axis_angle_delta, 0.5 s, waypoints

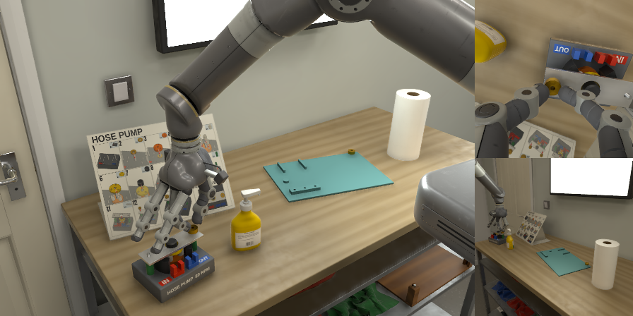R 484 454 956, 0 0 -100, -40 91 0, 11, tips 0 -18 176, 30 124 157, 0 16 178, -30 125 157. Base. Camera -308 716 1535, 80 -38 -46, -44 -90 -1

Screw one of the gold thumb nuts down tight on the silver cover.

position: -0.1 -0.1 0.0; rotation: 0.00 0.00 1.00 56.7; gripper: 1.1; thumb: 0.0 -0.1 -0.1; index: 0.0 0.0 0.0; middle: 0.0 0.0 0.0; ring: 0.0 0.0 0.0
base: 0.0 0.0 0.0
